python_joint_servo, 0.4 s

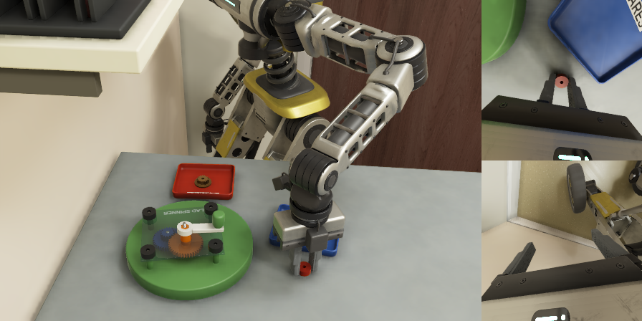R joints -42 9 -1 83 9 -41 0, 42 -272 459, 0 0 -100, 0 100 0, 110. L joints 62 101 -81 83 -82 72 61, 270 628 857, 0 0 -100, -98 17 0, 24. Torso joints 376. Base. Camera 660 1136 1532, -37 -73 -58, -89 45 0
right.servo_j([-0.733, 0.162, -0.024, 1.449, 0.162, -0.714, 0.005])
right.gripper.move(0.110)
left.servo_j([1.086, 1.767, -1.421, 1.445, -1.437, 1.261, 1.059])
left.gripper.move(0.024)
torso.move(0.376)
base.move(0.000, 0.000, 0.000)

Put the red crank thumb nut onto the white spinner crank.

left.servo_j([1.114, 1.806, -1.274, 1.468, -1.456, 1.435, 1.236])
left.gripper.move(0.000)
